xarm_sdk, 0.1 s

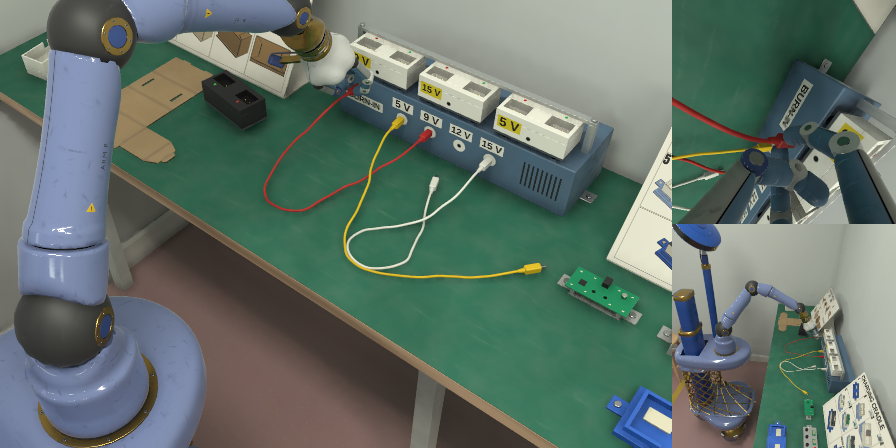R 691 63 109, 55 -4 -83, 83 -7 55, 18, tips 0 28 102, 11 2 142, -11 1 142. Base. Camera -146 -605 877, 53 45 -72, 64 -77 -1
arm.set_servo_cartesian([691.5, 62.7, 109.0, 146.5, 0.0, 85.4])
arm.set_gripper_position(105)
arm.move_thumb(0.0, 28.2, 101.6)
arm.move_index(10.9, 2.0, 141.8)
arm.move_middle(-11.1, 1.3, 142.4)
base.move(0.0, 0.0, 0.0)

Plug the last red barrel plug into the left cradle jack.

arm.set_servo_cartesian([694.7, 50.8, 122.2, 145.8, -0.1, 90.6])
arm.set_gripper_position(84)
arm.move_thumb(0.0, 28.2, 102.5)
arm.move_index(-8.7, 0.5, 130.5)
arm.move_middle(8.8, 0.0, 131.0)
base.move(-0.1, 0.0, 0.0)
